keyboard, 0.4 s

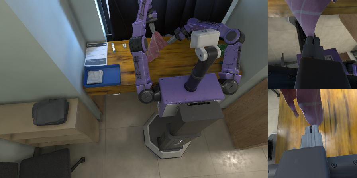R 251 947 936, -73 66 -16, -18 4 98, 2. L 105 780 888, 29 92 -28, 95 -30 0, 2. Base. Camera 1179, -4 88 47, 100 4 0

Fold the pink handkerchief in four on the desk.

R> d17 r13 s3 i1 e1 l9 x2 L> a11 f19 w1 i7 e15 l1 x1
